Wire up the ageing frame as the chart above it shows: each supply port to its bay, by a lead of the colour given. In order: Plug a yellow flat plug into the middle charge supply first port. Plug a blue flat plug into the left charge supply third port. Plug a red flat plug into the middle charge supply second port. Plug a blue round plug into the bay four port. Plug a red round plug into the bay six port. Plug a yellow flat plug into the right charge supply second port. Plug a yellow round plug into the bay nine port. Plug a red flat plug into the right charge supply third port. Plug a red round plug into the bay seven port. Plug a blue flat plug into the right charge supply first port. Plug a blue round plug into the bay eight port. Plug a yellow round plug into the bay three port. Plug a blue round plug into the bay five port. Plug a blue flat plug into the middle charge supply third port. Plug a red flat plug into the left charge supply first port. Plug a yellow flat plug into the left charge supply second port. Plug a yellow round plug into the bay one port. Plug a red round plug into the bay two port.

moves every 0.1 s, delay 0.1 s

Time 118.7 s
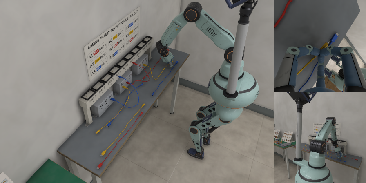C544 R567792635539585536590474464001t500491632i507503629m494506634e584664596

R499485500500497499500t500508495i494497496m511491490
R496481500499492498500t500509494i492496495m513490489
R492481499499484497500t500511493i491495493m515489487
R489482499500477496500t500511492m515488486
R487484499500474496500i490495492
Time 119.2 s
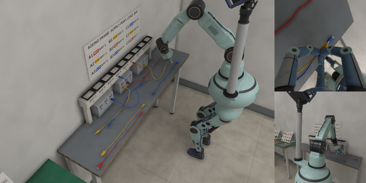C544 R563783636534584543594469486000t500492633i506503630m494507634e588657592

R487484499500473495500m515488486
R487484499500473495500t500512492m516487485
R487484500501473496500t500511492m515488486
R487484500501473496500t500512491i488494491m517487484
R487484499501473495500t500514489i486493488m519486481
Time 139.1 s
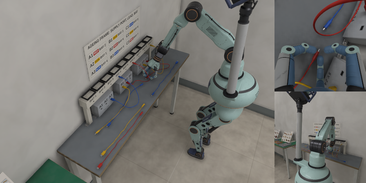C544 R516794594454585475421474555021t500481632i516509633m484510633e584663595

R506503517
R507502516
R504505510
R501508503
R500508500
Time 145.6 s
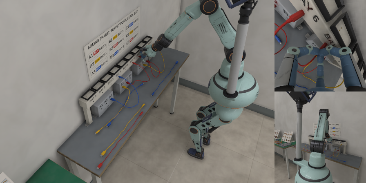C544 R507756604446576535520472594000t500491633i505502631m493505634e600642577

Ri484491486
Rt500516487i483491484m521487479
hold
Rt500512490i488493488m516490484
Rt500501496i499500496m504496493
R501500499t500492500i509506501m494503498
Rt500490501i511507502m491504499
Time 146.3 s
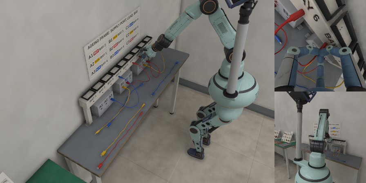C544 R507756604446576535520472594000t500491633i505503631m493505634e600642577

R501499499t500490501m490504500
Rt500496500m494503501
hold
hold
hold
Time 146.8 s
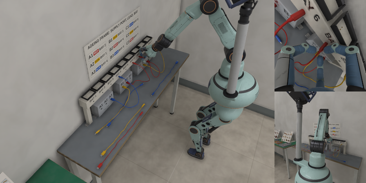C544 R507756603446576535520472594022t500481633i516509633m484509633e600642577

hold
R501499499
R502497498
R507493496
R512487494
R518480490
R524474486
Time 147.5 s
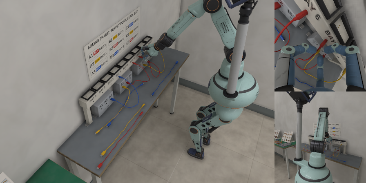C544 R512750600445576535520472594022t500481633i516509633m484510633e606638575

R530473486500502500500
R534477489500505499500
R536492498499512498500
R537509509498519498500
R537521516498523497500
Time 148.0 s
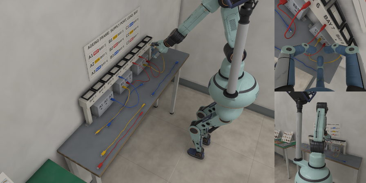C544 R531743598453577542535473590022t500481633i516509633m484510633e621630572

R538527520499526497500
R538530522499527497500
R539531523498528497500
R539530523498528498500
R539530523498528498500
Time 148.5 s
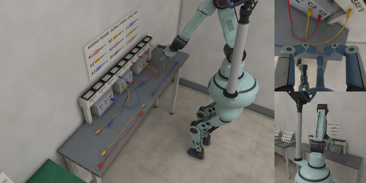C544 R553758610481581556573473563022t500481633i516509633m484510633e613634574

R538529522498527498500
R537529522497526499500
R538529523497526499500
R538529523497526499500
R533528523498525499500
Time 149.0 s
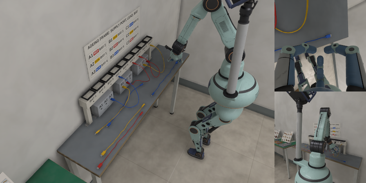C544 R573773621509583555593473525022t500481633i516509633m484510633e605640580

R528528526498523499500
R511526528498517500500
R494524530499510500500
R486517525500504500500
R485511518
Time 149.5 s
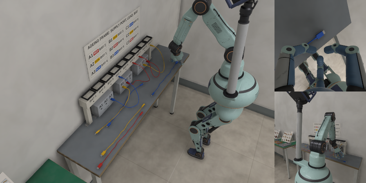C544 R580788636526585546596473495022t500481633i516509633m484510633e594653594

R490505509
hold
R500500500
R500500500
R500500501
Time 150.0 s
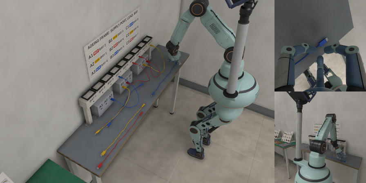C544 R578789639526585546596473495022t500481633i516509633m484510633e592655596

R504505505500501500500
R509513511500502500500
R508517511500502500500
R505517507
R502513502
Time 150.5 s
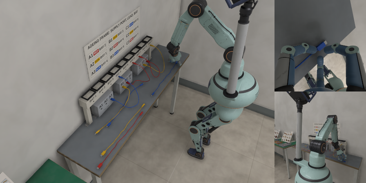C544 R581796643527585546596473493022t500481633i516509633m484510633e590660600

R500508500t500504500i497498500m503498500
R500505500t500506500i495497500m504497500
R500504500
R500504500t500505500i495497500m504497500
Rt500504500i495497500m504497501
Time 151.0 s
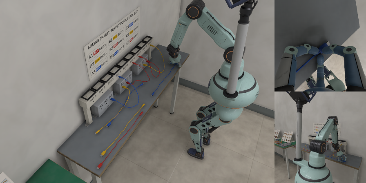C544 R581798643527585546596473493011t500487633i511507633m488508632e588662601

R500503501t500504500i495497499m503497500
Rt500499500i499499499m503496500
R500500501t500503497i494496496m504496496
R500497501
R500493501t500504498i495497497m504497497
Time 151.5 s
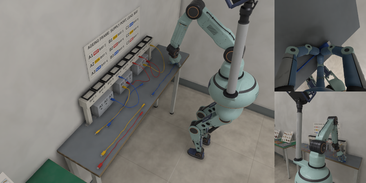C544 R581798643527585546596473493003t500489632i507504631m492505632e589661601

R500490500t500504498m504497497
R500489500t500504498i497498498
R501489500t500505497i496498497m506496496
R501492500i495497497m506496495
Rt500506497m507495495
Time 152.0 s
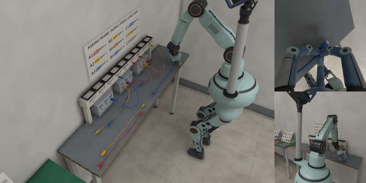C544 R581792643527585546596474493001t500490632i505503630m492506632e592657599

R500499500t500507496i494497496m508495494
Ri493496495m509494493
Rt500508495i492495494m510493492
R502494496
R505487491t500509494i491494493m511492491
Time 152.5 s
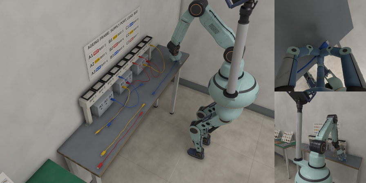C544 R581791642527585546596473493001t500491632i505503631m492506632e592656599

R508477484500499500500
R509469478500497500500t500510493i490494491m513491489
R502465473501492500500t500511493i489493491
R491467470502485499500t500511492i488493490m514491488
R480471469503478499500t500512491i488492489m515490487
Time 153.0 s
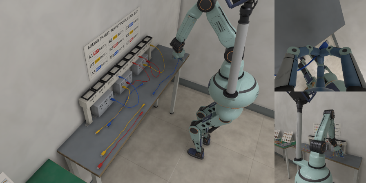C544 R582775630520584551596473505000t500491633i505503631m492506633e603642587

R473475469504473499500i487492488m516490486
R471479470504472500500t500513490i486491487m516489485
R470482470504472500500m517489485
R471485470503472501500t500514489i485491486m517488484
R470488470503471502500
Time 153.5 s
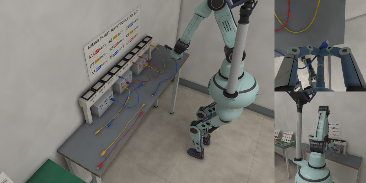C544 R565763613490580560581471552000t500491633i505503631m492506633e611635575

R471492471503472502500t500515489i484490485m518488483
R471495471503471502500
R471498472503471503500
R471501472502472503500
R469506475501473503500t500515488i483490484m519487482
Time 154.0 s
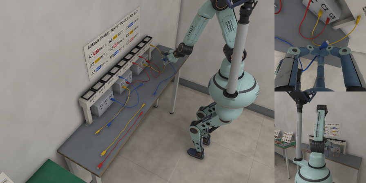C544 R549761599459575552548470582000t500492633i505504631m492506633e612634572

R468510481501475503500
R467518492500482503500
R466525505500490502500
R466529514500495501500
R468529518
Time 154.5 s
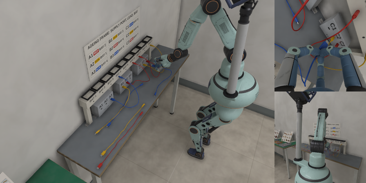C544 R529772595442573536519469593000t500492633i505503631m492506633e597644574

R470528519
R471528519
R476524516
R483518513
R490510508
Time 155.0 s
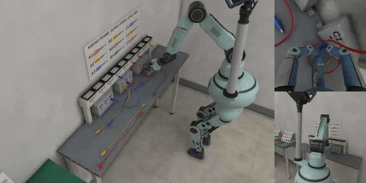C544 R515785603441573536519470593000t500492633i505503631m492506633e584658579

Rt500513490i486491487m516489485
Rt500511492i488492490m514490488
hold
hold
R499500502500502503500
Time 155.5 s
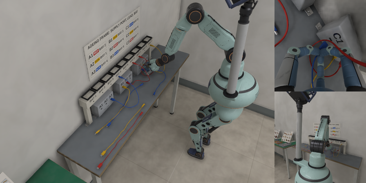C544 R514786604441573536519470593000t500492633i505503632m492506634e583659580

R497499504500503505500
R496499504500502504500
R495500503
R494500503
R493500504
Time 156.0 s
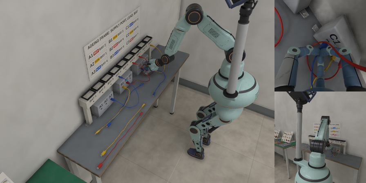C544 R512786606439570537524471593000t500492633i505503632m492506634e582660580

R493499504
R492499504t500513490i486492487m516489485
R492500505t500515489i485491486m518489484
Rt500516487i483490483m519488481
R497499502i483490484
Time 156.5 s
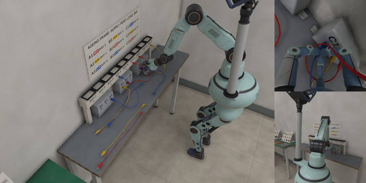C544 R510786607439570537523471593000t500492633i504503631m492506633e582661581

R502500499
R503500498
Rt500512490i487492488m515490486
Rt500513490i486491487m516489485
Rt500514489i484490485m518488483
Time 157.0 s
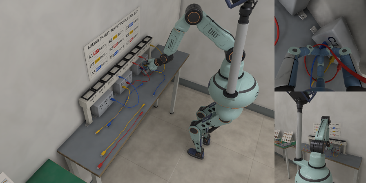C544 R510785607438569538524471593000t500492633i505503632m492506634e582661581

Rt500515488m518488482
R501500499t500509492i490493490m513491488
Rt500498497i502500497m501498495
Rt500490500i510505501m493502499
Rt500489500i512506501m491504499
Rt500490501i510506502m491504501
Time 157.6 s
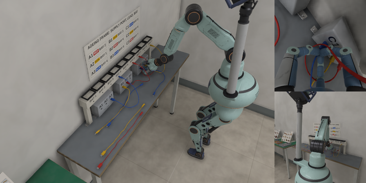C544 R511786606439569537524471593007t500487632i509505631m490506631e582660581

Rt500496500i505503501m495502501
Rt500499500
Rt500501500
R499500501
hold
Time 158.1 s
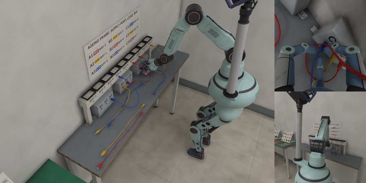C544 R510785607439569537524471593022t500481633i516509632m483509632e582661581

R502499499m501500500
R504496497
R508491495
R513485493
R519477489
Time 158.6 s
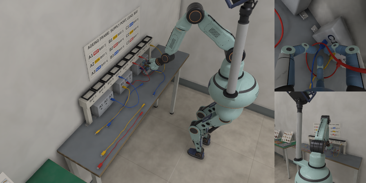C544 R514782605439569537524471593021t500481633i516509632m484509632e585656579

R524471485
R527469484
R527468484
R527469484500499499500
R527471483500497499500
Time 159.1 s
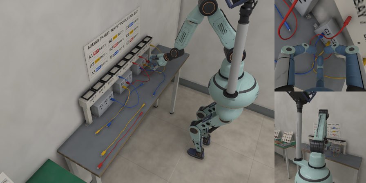C544 R528765596438569537523471593021t500481633i516509632m484509632e602641574

R524478482500492498500
R518490482499485497500
R512502483499478497500
R508510483500474496500
R506514483501473496500
